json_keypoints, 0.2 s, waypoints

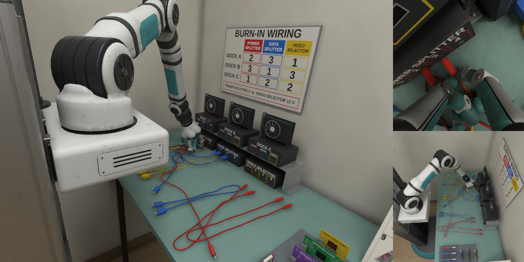R 594 366 820, 48 0 -88, -88 0 -48, 38, tips 0 28 100, 8 -2 147, 16 22 108, -16 22 108, -9 -1 147. Base. Camera -40 -470 1305, 55 75 -36, 82 -58 6
{"arm": {"points": [536.2, 366.2, 925.4, 619.8, 366.1, 834.4, 568.6, 366.1, 806.2], "thumb": [0.0, 27.9, 100.1], "index": [7.9, -1.7, 146.7], "middle": [15.8, 22.1, 108.1], "ring": [-15.5, 21.7, 107.7], "little": [-9.3, -1.4, 147.2]}, "base": [0.0, 0.0, 0.000]}

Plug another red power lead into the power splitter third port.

{"arm": {"points": [548.9, 369.4, 928.9, 632.9, 369.5, 838.3, 582.0, 369.1, 809.9], "thumb": [0.0, 27.7, 100.6], "index": [-10.2, 2.2, 134.9], "middle": [15.7, 22.1, 108.2], "ring": [-15.4, 21.7, 107.8], "little": [11.6, -1.1, 134.2]}, "base": [0.3, 0.0, 0.000]}
